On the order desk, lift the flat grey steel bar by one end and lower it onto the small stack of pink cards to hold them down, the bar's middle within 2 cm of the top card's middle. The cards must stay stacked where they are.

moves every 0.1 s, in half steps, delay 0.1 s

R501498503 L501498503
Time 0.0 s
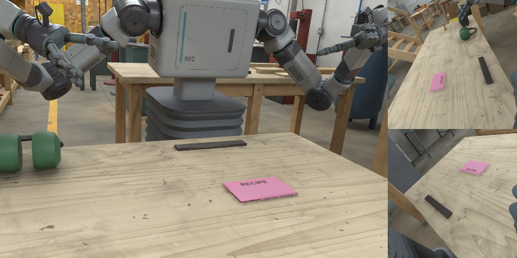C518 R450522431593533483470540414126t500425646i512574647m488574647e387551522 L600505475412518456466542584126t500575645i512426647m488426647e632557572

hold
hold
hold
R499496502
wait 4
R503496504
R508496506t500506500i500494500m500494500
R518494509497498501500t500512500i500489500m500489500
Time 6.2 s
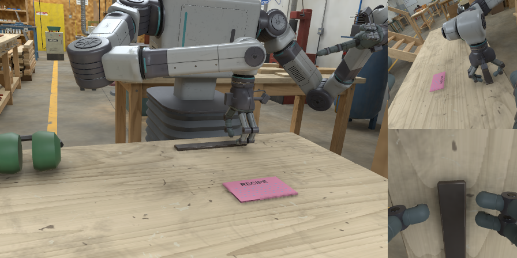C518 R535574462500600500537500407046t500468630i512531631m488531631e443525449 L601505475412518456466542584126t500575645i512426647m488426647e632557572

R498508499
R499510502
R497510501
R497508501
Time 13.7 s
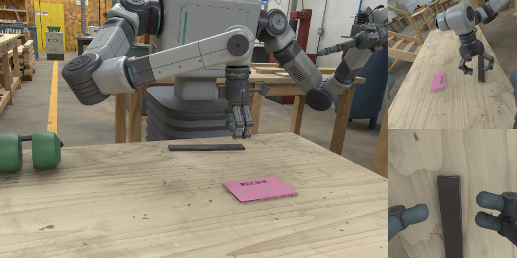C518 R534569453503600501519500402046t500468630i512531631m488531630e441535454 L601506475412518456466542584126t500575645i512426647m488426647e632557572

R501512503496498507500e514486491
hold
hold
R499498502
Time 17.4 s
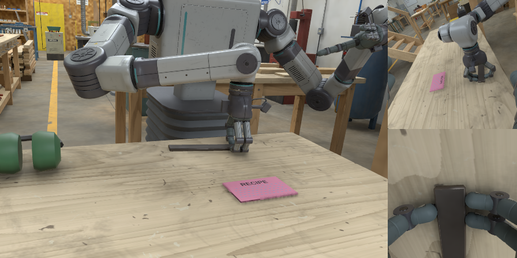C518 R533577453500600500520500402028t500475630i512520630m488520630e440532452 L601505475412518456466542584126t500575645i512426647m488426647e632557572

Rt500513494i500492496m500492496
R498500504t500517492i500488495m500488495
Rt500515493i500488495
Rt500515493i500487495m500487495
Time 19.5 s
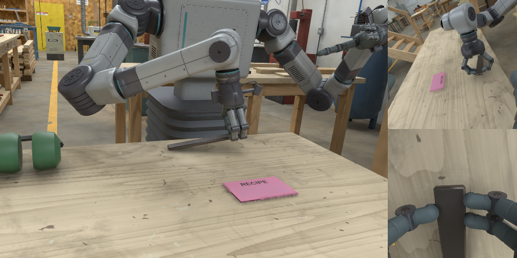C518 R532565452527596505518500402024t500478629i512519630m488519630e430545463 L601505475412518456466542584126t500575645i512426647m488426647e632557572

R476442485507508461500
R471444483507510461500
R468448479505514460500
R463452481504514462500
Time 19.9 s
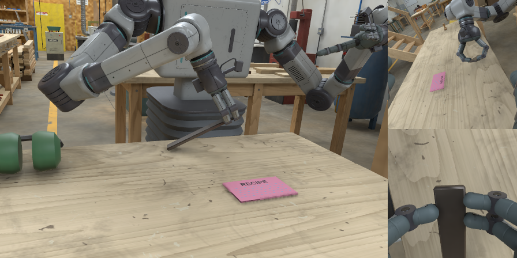C518 R528554449551586506512500401024t500478629i512519630m488519630e418545468 L601505475412518456466542584126t500575645i512426647m488426647e632557572

R459454483504514462500e431508559
R456456484502514461500
R455460488501514460500
R451464490501514460500
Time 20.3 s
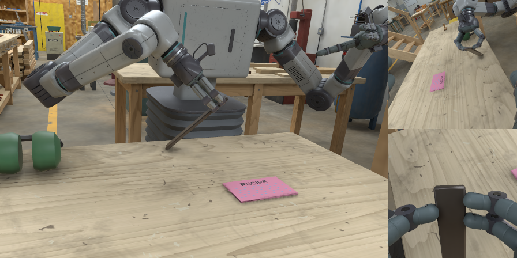C518 R520545445574567501501500400024t500478629i512519630m488519630e403546481 L601505475412518456466542584126t500575645i512426647m488426647e632557572

R448468491500512462500
R446472492498514461500e474538606
R445476496498516461500e506562618
R445482501497516462500e526568619
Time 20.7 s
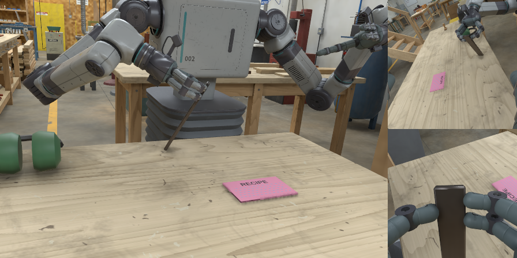C518 R509537443590542492491500400024t500478629i512519630m488519630e392550501 L600505475412518456466542584126t500575645i512426647m488426647e632557572

R447486502495516466500e533558614
R453490505494516468500
R456492506494514472500
R465488507496512478500
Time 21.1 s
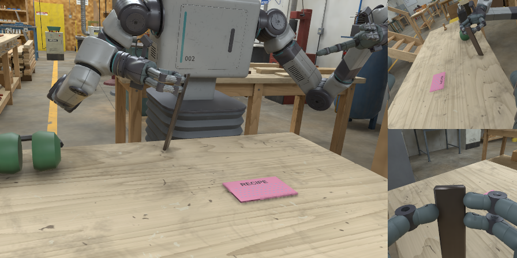C518 R497533443596516479478500402024t500478629i512519630m488519630e401564531 L600505475412518456466542584126t500575645i512426647m488426647e632557572

R476480508498510483500
R483468507498506487500
R487462507497504492500
R493466505
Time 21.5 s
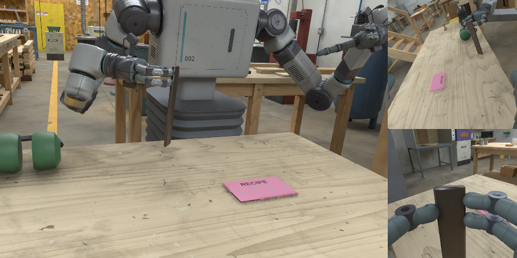C518 R493529444596507473473500404024t500478629i512519630m488519630e404566537 L600505475412518456466542584126t500575645i512426647m488426647e632557572

R498476504
R501484503
hold
R499496502
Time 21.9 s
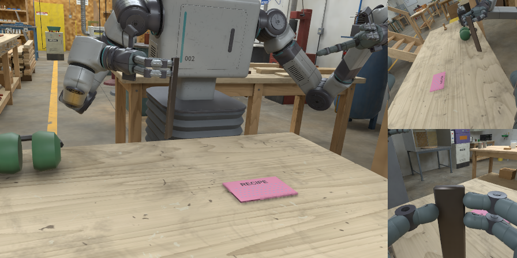C518 R493525444596506473473500404024t500478630i512518630m488519630e404566536 L600505475412518456466542584126t500575645i512426647m488426647e632557572

hold
R500496500
R505496494498500499500
R512496481498502499500
R527496462500504500500
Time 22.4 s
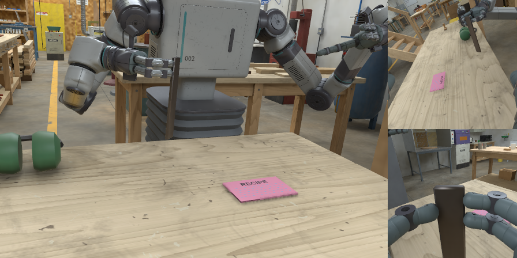C518 R494525443596505473473500404024t500478630i512518630m488519630e404566535 L600505475412518456466542584126t500575645i512426647m488426647e632557572

R541496443500506500500
R553496424500508500500
R560494410500510500500
R560498410500510500500
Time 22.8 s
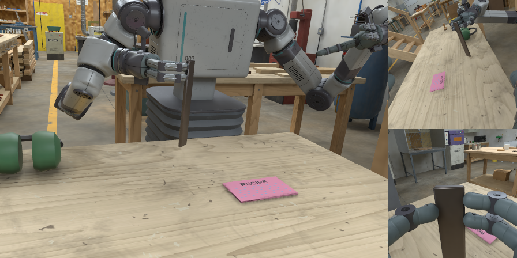C518 R505525426594505467467500405024t500478630i512518630m488518630e407567515 L600505475412518456466542584126t500575645i512426647m488426647e632557572

R560504414500510500500
R554510427500510500500
R543516443501508503500
R530520464502506505500
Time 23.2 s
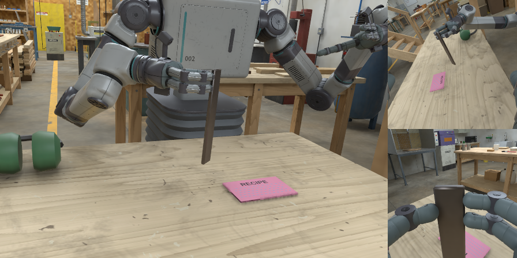C518 R516527410592505462462500407024t500478630i512518630m488518630e413567502 L601505475412518456466542584126t500575645i512426647m488426647e632557572

R521520482503504506500
R519516490504502509500
R521512490506500514500
R531510489509500523500
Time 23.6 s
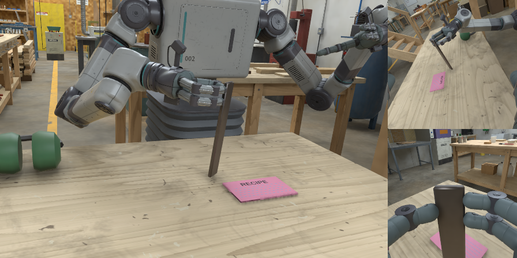C518 R522532405591514461460500408024t500478630i512518630m488518630e415565494 L600505475412518456466542584126t500575645i512426647m488426647e632557572

R538508488510500528500e507466434
R542510484513500532500
R549516480516500535500
R551522479516500538500
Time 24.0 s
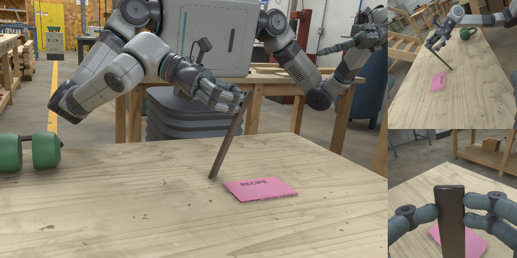C518 R531535401585537463460500408024t500478630i512518630m488518630e419556479 L601505475412518456466542584126t500575645i512426647m488426647e632557572

R553528480517498541500
R550530481517498541500
R549530483515500540500
R544532485515500537500
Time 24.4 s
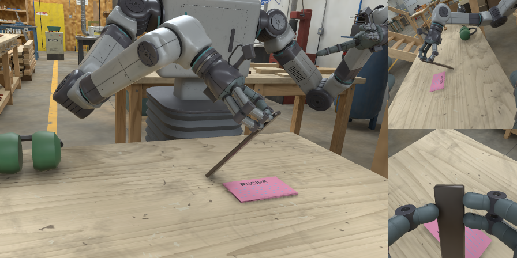C518 R540542396572562469461500408024t500477630i512518630m488518630e428549466 L601505475412518456466542584126t500575645i512426647m488426647e632557572

R543536486516500538500
R539540486516500538500
R536544487515500540500
R531548489515500540500e592458476
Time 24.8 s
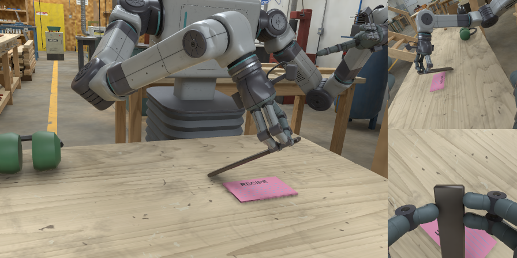C518 R550554392548585480460500408024t500477630i512518630m488518630e449537454 L601505475412518456466542584126t500575645i512426647m488426647e632557572

R528550490515500540500
R522550493515500537500
R517548493513500536500
R511544497512500533500
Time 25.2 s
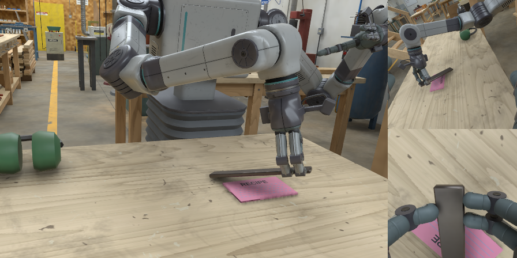C518 R554565390525596490461500408024t500477630i512518630m488518630e463530451 L601505475412518456466542584126t500575645i512426647m488426647e632557572

R507536499510500528500
R503528499509500523500
R500518500507500517500
R499510502505502512500
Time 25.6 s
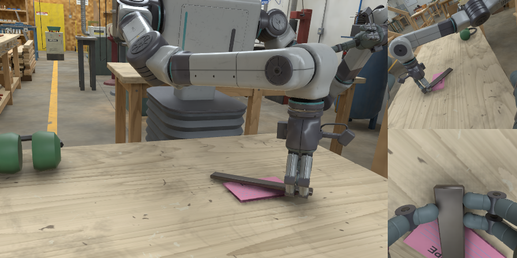C518 R556573390506600498461500408024t500477630i512518630m488518630e478521452 L601505475412518456466542584126t500575645i512426647m488426647e632557572

R498506504503500508500
R496500503500500504500
hold
hold
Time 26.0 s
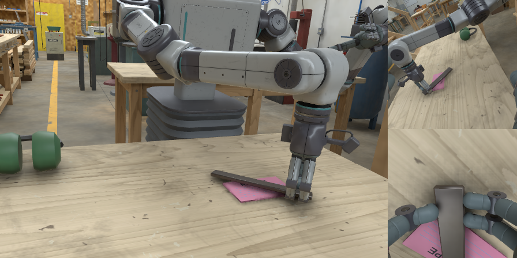C518 R556574390500600500460500408024t500477630i512518630m488518630e484517453 L601505475412518456466542584126t500575645i512426647m488426647e632557572

R496500503t500513493i500490495m500490495
Rt500505497i500496498m500496498
Rt500499500i500501500m500501500
R496500503
Rt500498501i500502500m500502500
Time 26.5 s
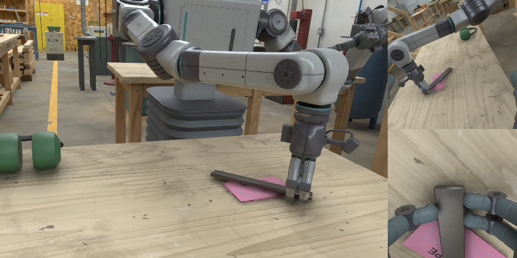C518 R556574390500600500460500408025t500477629i512519630m488519630e484517453 L601505475412518456466542584126t500575645i512426647m488426647e632557572

Rt500497501i500502500m500502500
Rt500494500i500506500m500506500
Rt500494499i500506500m500506500
Rt500498499
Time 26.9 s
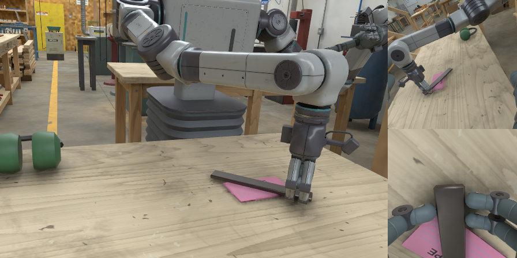C518 R556575390500600500460500408033t500473630i512523630m488523630e484517453 L601505475412518456466542584126t500575645i512426647m488426647e632557572

hold
Rt500501500
R496494503t500497500i500505500m500505500
R497490501
R497476501
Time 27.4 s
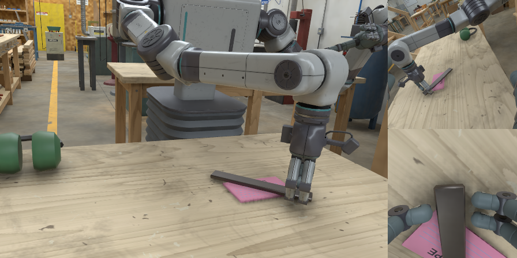C518 R556574390500600500460500408041t500470629i512528631m488528631e485517453 L601505475412518456466542584126t500575645i512426647m488426647e632557572

R495460502499500497500i500501500m500501500
R490448502496500487500t500496504i500506505m500505505
R487442500491500477500t500492510i500510512m500510512
R480442499486500466500t500486515i500513514m500513514e420548490
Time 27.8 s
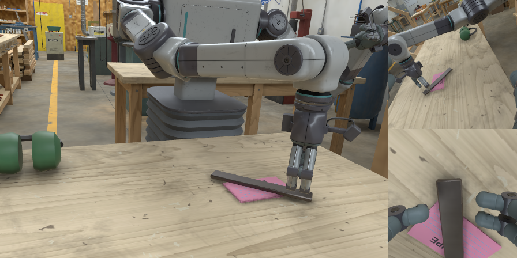C518 R555566390506600497460500408051t500466631i512534634m488534634e476519450 L601505475412518456466542584126t500575645i512426647m488426647e632557572

R479442498483500455500
R471446496481500450500t500494506i500505505m500505505
R469446495479500446500
R463450492479500446500
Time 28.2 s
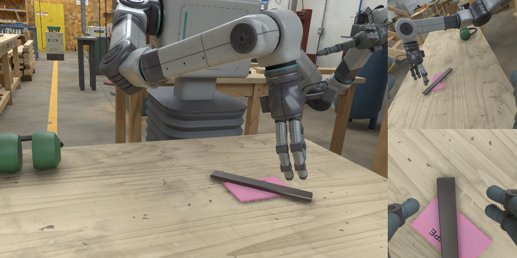C518 R552556389533593486460500408075t500454645i512546646m488545646e460529451 L601505475412518456466542584126t500575645i512426647m488426647e632557572

R462456491478500448500t500499500
R461464489480500451500t500499500
R463472490484500458500
R472480490487500468500e466542534
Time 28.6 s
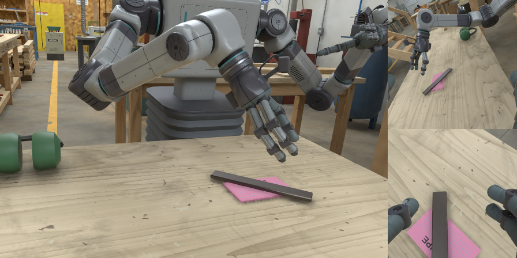C518 R546546386564571472460500408076t500453646i512546647m488546647e440541457 L601505475412518456466542584126t500575645i512426647m488426647e632557572

R482488495492500480500
R492494498496500491500
hold
hold
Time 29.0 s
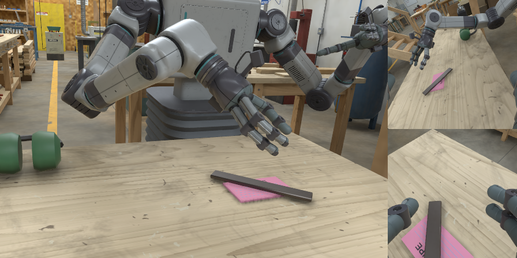C518 R541543385575558468460500408076t500453646i512546647m488546647e435547463 L601505475412518456466542584126t500575645i512426647m488426647e632557572

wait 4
R501498503
hold
hold
hold
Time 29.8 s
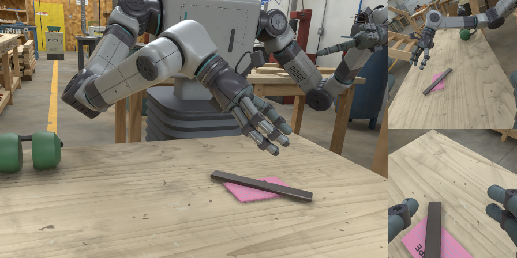C518 R542543385575558468460500408076t500453646i512546647m488546647e435547463 L601505475412518456466542584126t500575645i512426647m488426647e632557572

hold
hold
hold
hold
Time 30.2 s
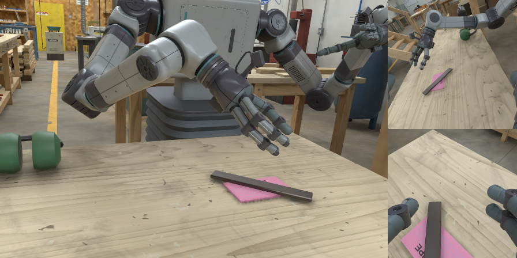C518 R542543385575558467460500408076t500453646i512546647m488546647e435547463 L601505475412518456466542584126t500575645i512426647m488426647e632557572

hold
hold
hold
hold
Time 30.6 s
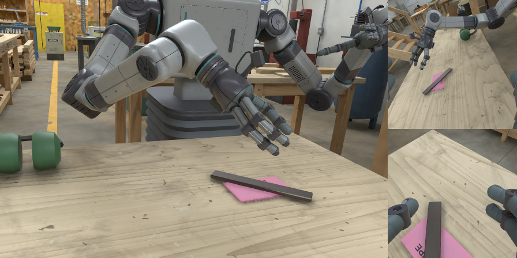C518 R542543385575558467460500408076t500453646i512546647m488546647e435547463 L601505475412518456466542584126t500575645i512426647m488426647e632557572

done
